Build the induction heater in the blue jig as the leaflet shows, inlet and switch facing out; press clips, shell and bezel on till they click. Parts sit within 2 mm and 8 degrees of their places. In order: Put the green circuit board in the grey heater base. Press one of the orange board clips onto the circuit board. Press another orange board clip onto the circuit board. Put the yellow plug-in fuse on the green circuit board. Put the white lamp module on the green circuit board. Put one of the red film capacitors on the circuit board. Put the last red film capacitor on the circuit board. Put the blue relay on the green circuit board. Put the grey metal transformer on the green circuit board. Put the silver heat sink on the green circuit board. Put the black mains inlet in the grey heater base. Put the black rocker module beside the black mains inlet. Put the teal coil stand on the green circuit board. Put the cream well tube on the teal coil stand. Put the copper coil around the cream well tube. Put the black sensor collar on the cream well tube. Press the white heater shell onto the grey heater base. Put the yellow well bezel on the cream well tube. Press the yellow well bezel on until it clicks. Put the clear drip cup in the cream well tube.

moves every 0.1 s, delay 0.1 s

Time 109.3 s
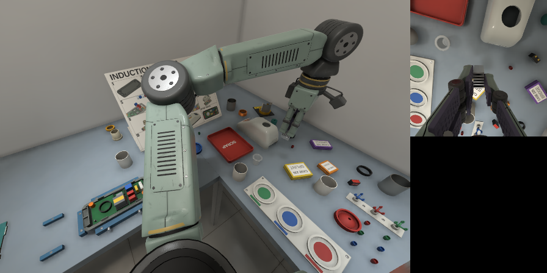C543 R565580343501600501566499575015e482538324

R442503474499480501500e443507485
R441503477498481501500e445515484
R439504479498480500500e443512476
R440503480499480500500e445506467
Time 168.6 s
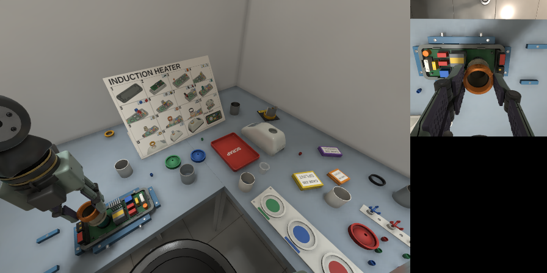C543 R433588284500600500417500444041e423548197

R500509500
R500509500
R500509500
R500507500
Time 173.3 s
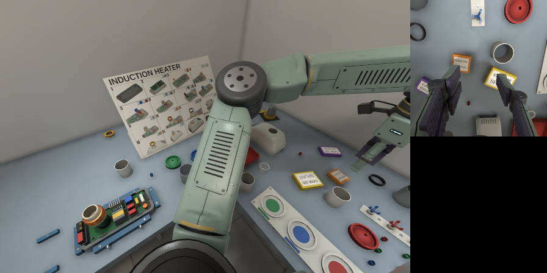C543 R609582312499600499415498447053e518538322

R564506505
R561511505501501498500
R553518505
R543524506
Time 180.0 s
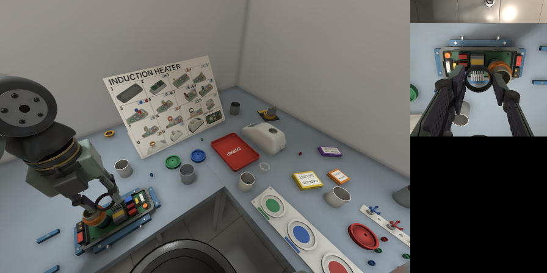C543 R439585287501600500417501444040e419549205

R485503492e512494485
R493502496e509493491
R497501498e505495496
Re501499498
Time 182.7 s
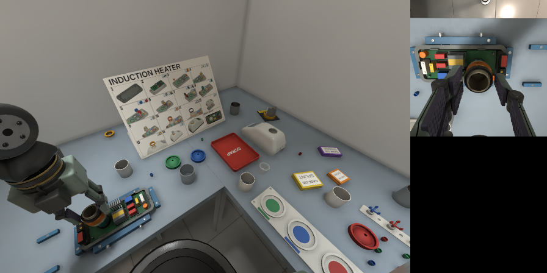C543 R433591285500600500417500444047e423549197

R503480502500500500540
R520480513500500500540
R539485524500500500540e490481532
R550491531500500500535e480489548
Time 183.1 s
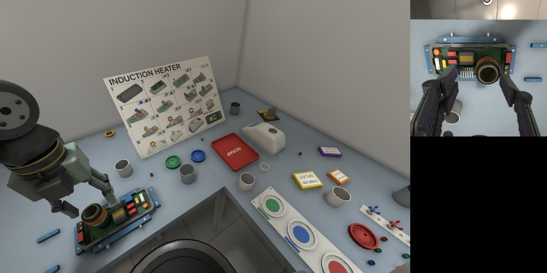C543 R438584288500600500417500444066e423545200

R553496533e476496560
R554499534e478498569
R554500534e483499574
R555500534e494490573
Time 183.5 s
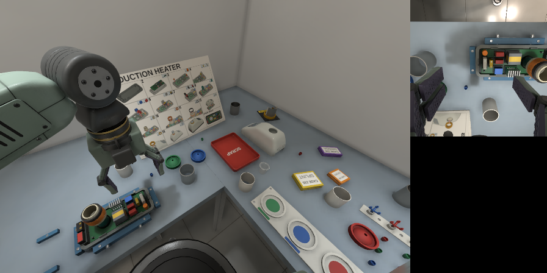C543 R461582302500600500417500444097e415541224

R554500534e503489573
R553500533e507498578
R554500534e513505583
R553501534e521503576
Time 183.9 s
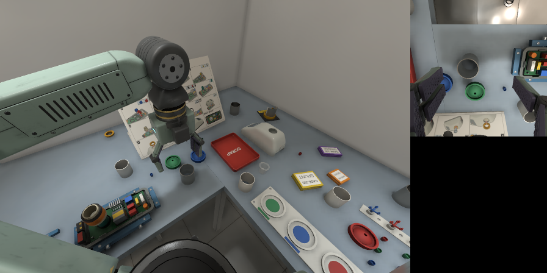C543 R485582317500600499417499444097e415537258

R555500535e528505574
R554500534e534502565
R554500534e539506562
R553500534e542504554
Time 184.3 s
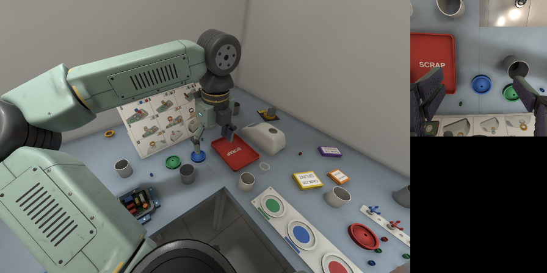C543 R511582333500600499417499444097e431539296

R553501534e546499545
R553501534e549495537
R553500534e551504538
R553501535e552513537
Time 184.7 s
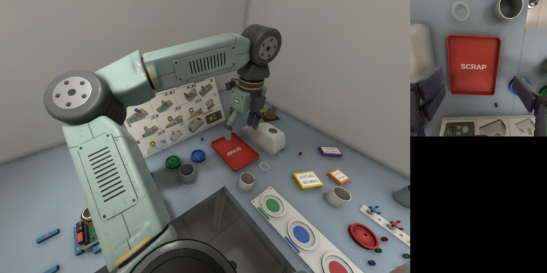C543 R532582346500600499417499444097e447538310

R554503535e555511531
R547504531e550505521
R541505527e544504515
R531508521e534505511
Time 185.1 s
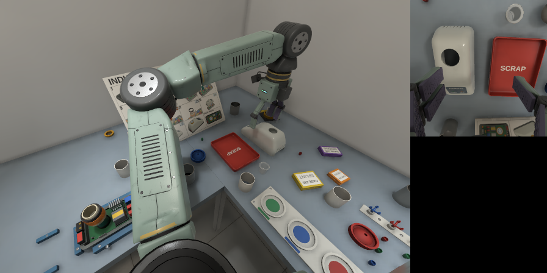C543 R554583359500600499417499444097e471541324

R522509516e523506507
R512508510
R504506505
hold
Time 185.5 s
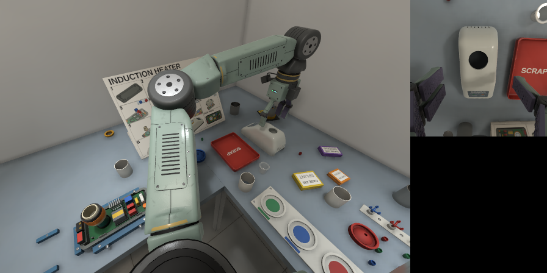C543 R562586365500600500417500444097e482544327

R499501500
hold
hold
R497511505
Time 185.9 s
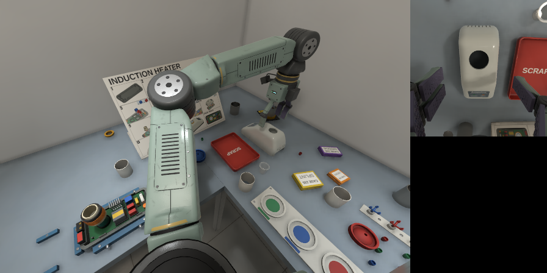C543 R562586365500600500417500444097e482544327

R493522509
R494525507
R498522503
R500518501
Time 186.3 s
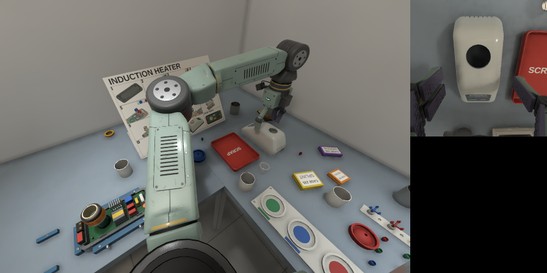C543 R560596368500600500417500444097e480548329

R500516500
R500511500
R500507500
R500503500
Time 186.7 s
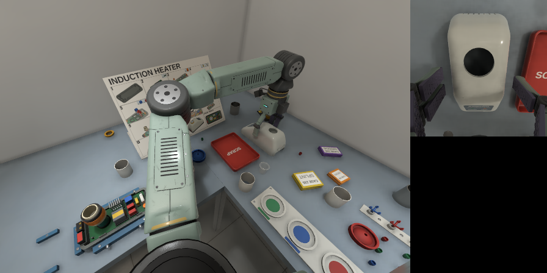C543 R560601368500600500417500444097e479550329

R500501500
hold
hold
R500500500500499500466
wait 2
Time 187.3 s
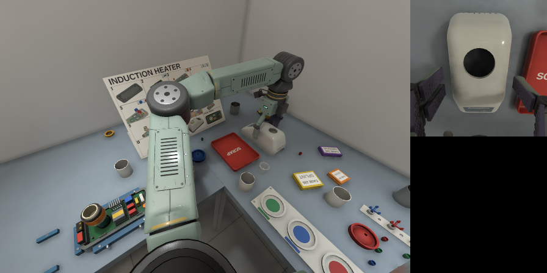C543 R560601368500600500418500443095e479551329

hold
hold
hold
hold
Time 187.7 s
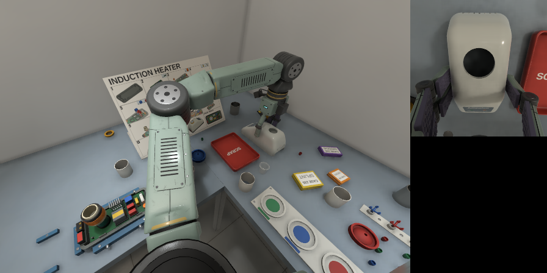C543 R560601368500600500418500443072e479551329

hold
hold
hold
hold
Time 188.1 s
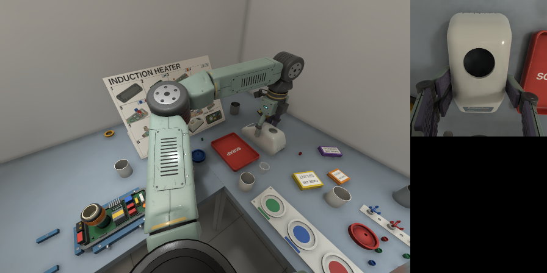C543 R560601368500600500418500443071e479551329

hold
R500488500
R500475500
R500469499
R498468498500501500500
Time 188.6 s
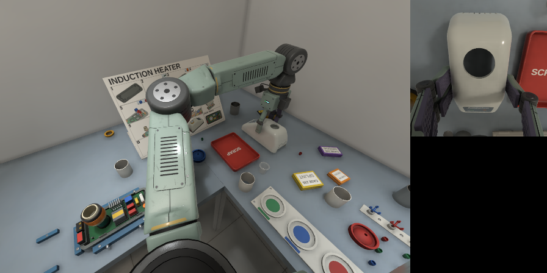C543 R560595368500600500418500443071e479548329

R489462493500506500500
R476457485500511501500
R463464475500515500500e465487486
R454478469500516500500e453496484
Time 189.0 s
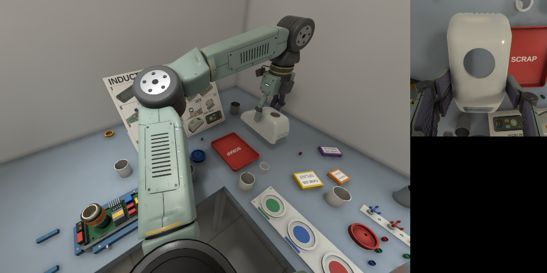C543 R553578363500600501412501453071e476541325

R448490468499517501500e449502482
R447496466499519501500e448508480
R447499465499521501500
R447500466499521501500
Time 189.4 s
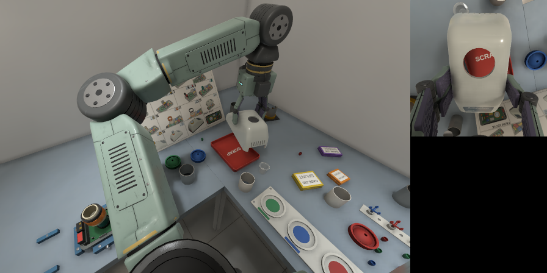C543 R531574349501600502402501479071e454541317

R446500466498522501500e451505464
R447501466498522501500e453498455
R446501465499522501500e454497448
R446500465499523500500e457499443
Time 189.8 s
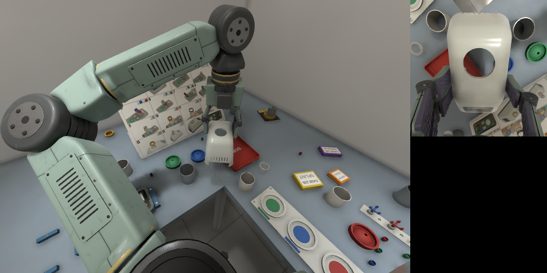C543 R508574334500600501401500511071e433544302

R447500466499523500500e462501439
R448501466499522501500e468503437
R447501466499521501500e473504433
R448500466499521500500e480501426
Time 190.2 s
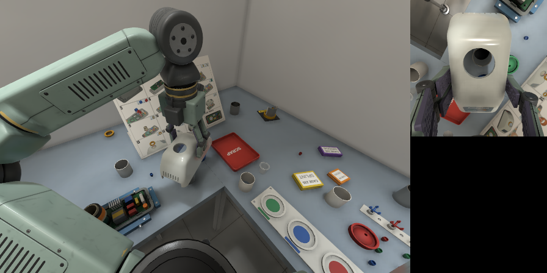C543 R482574317500600501412499547071e413545268

R447500466499521500500e488498419
R447501466499519501500e497497418
R448501466499518501500e505498420
R448501466499517500500e513497422
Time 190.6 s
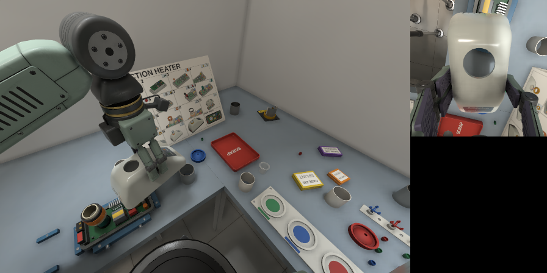C543 R459574302500600501430499571071e411545233

R449503467499515500500e520496428
R451508468500513501500e520504439
R471521481500507501500e512509463
R489532493e510502478
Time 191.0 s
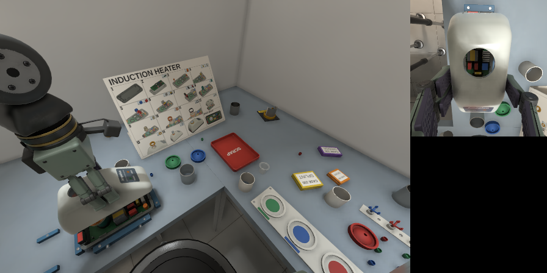C543 R442577291500600501443499582071e417546211

R499531500e506499489
R500524500e502503494
R500514500
R500508500
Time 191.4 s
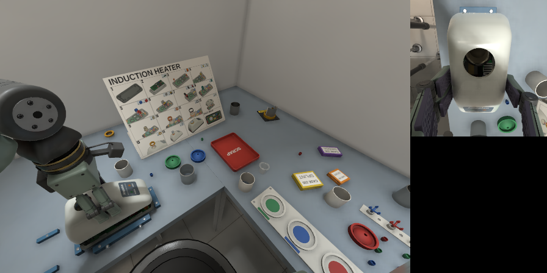C543 R441589290500600500444500583071e419547205

R500503501
hold
hold
hold
R499500498
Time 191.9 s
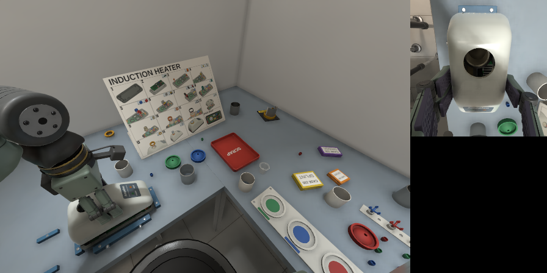C543 R441590290500600500444500583071e419548204

R499501497
R499503498
R500503499
R500504500
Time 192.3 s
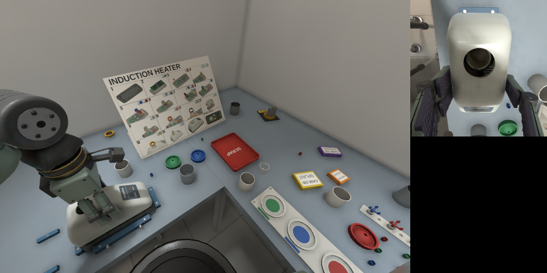C543 R440591289500600500443500582071e419549203

R500505500
R500508500
R500509500
R500507500
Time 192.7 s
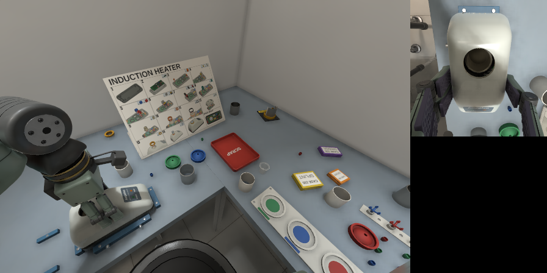C543 R440594289500600500444500583071e419550203

R500505500
R500503500
hold
R500502500
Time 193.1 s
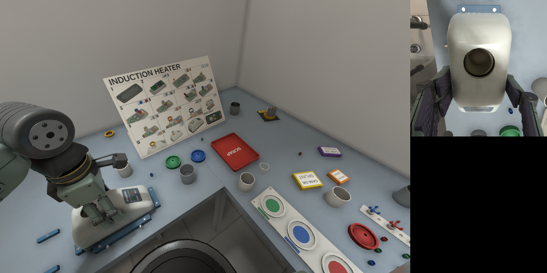C543 R440595289500600500443500582071e418551203

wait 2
R500504500
R500506500
R500508500
R500510500
R500512500
R500514500
R500515500
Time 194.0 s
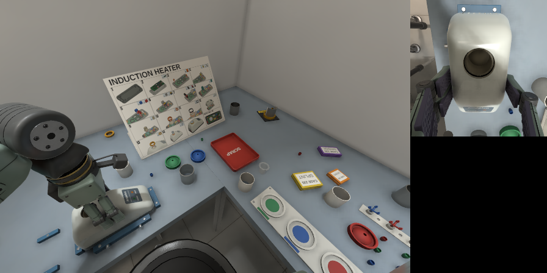C543 R440596290500600500443500582071e418552203

R500516500
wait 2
R500509500
R500503500
R500500500
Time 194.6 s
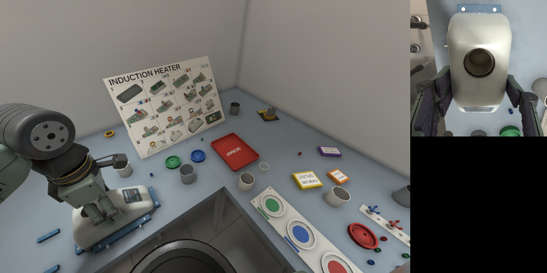C543 R440596290500600501443499583071e418552203

R500498500
hold
hold
R500498500499500500510
R500498500499500500507
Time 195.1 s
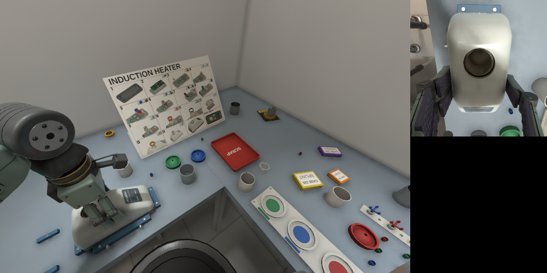C543 R440596289500600501443499583071e418552203

hold
hold
hold
hold
R500490500
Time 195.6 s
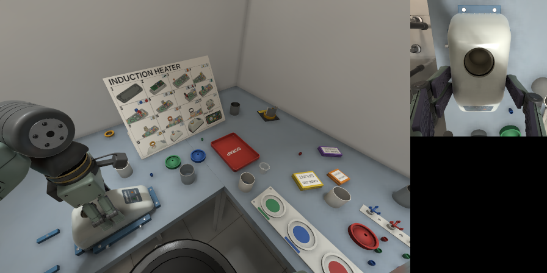C543 R440595289500600500444500583078e418551203

R500479500
R500474500
R498476503500501500500
R486481520500503500500e495489519
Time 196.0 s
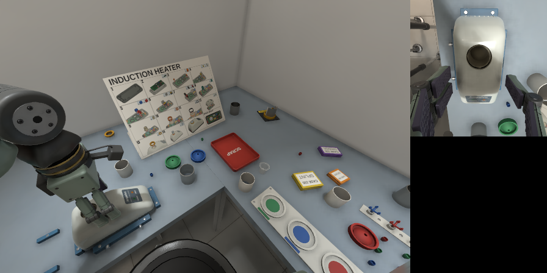C543 R440588289500600500443500582078e419548204

R473485538501506500500e489490534
R463492544501508500500e485497539
R457496543501509500500e485502538
R453499540501510500500
